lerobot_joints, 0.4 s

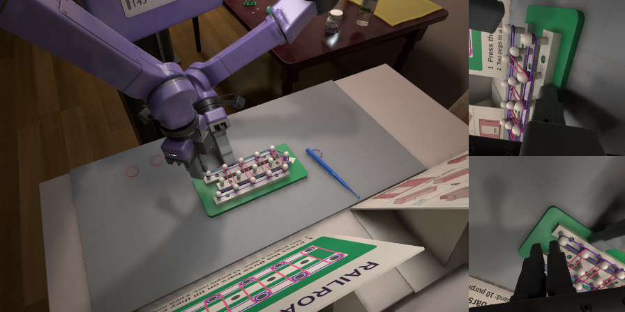R joints 130 24 28 122 -70 -38 53, 426 -145 91, 12 8 -99, -52 86 0, 9. L joints 80 5 52 112 -140 -101 64, 413 -54 32, 81 -20 -55, -54 13 -83, 0. Torso joints 821. Base. Camera 760 -313 612, -48 38 -79, 64 77 -1
{"right_j1.pos": 130.3, "right_j2.pos": 24.1, "right_j3.pos": 27.9, "right_j4.pos": 121.9, "right_j5.pos": -69.5, "right_j6.pos": -37.5, "right_j7.pos": 53.1, "right_grip.pos": 10, "left_j1.pos": 80.3, "left_j2.pos": 5.0, "left_j3.pos": 52.1, "left_j4.pos": 111.9, "left_j5.pos": -140.0, "left_j6.pos": -100.7, "left_j7.pos": 63.8, "left_grip.pos": 0, "t1.pos": 821.0, "forward.pos": 0.0, "left.pos": 0.0, "turn_left.pos": 0.0}

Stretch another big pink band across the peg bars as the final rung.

{"right_j1.pos": 133.5, "right_j2.pos": 23.3, "right_j3.pos": 20.5, "right_j4.pos": 139.2, "right_j5.pos": -98.3, "right_j6.pos": -32.8, "right_j7.pos": 87.8, "right_grip.pos": 10, "left_j1.pos": 80.3, "left_j2.pos": 4.7, "left_j3.pos": 51.7, "left_j4.pos": 111.1, "left_j5.pos": -139.7, "left_j6.pos": -98.7, "left_j7.pos": 63.0, "left_grip.pos": 0, "t1.pos": 820.7, "forward.pos": 0.0, "left.pos": 0.0, "turn_left.pos": 0.0}
